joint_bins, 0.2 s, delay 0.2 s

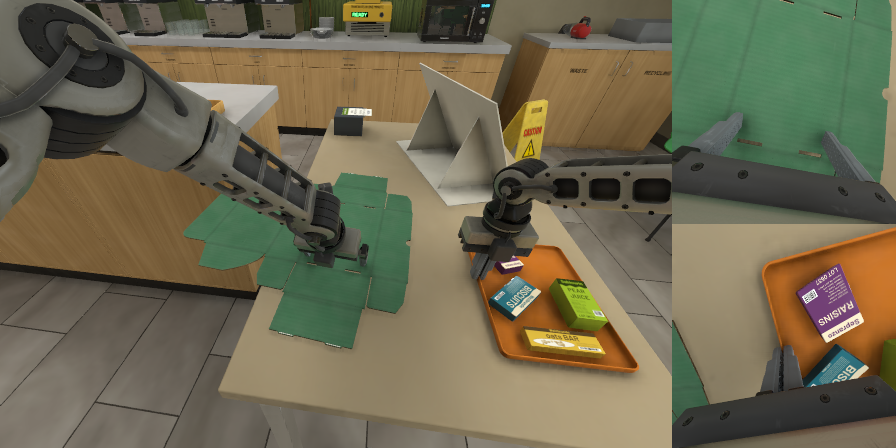R joints 98 43 -123 82 -79 64 41, 502 -284 798, 0 0 -100, -12 -99 0, 3. L joints 109 -4 -145 83 -97 28 84, 548 3 798, 47 -11 -88, -24 -97 0, 110. Torso joints 356. Base. Head 0 40. Camera 124 0 1239, 77 0 -64, 0 -100 0

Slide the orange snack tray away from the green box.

128 139 128 126 128 129 115 41 128 128 128 128 128 128 128 255 128 128 128 128 128 128
